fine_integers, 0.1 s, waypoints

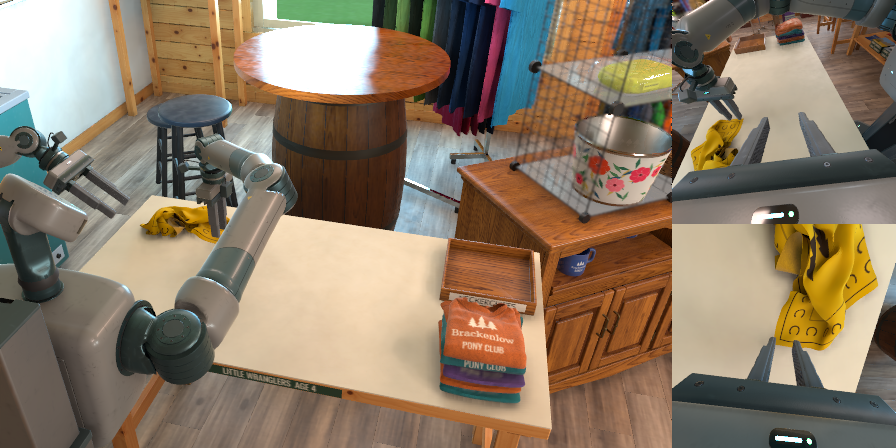R 723 -34 40, 0 0 -100, 100 -9 0, 31. L 515 140 215, 0 -82 -58, -100 0 0, 55. Base. Camera -654 -675 1045, 82 17 -55, 22 -97 2
72304,-3407,3955,23194,21134,-19,3123,51500,14030,21549,16445,-16456,8490,5509,0,0,0

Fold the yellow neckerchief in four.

72418,-3309,2645,23223,21139,108,3123,51544,14029,21599,16444,-16454,8490,5510,4,41,1
